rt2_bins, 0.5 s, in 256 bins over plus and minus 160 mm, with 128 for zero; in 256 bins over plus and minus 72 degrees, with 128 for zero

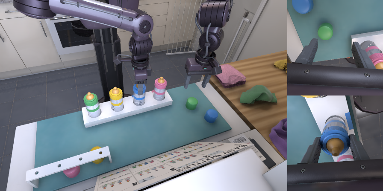R 399 48 140, 0 0 -100, -97 25 0, 53. L 499 257 184, 0 0 -100, -26 -97 0, 66. Base. Camera 905 -138 670, -63 26 -73, 35 94 3

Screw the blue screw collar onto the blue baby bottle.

0 128 128 128 128 128 46 156 128 128 128 128 128 128 102 128 128 128
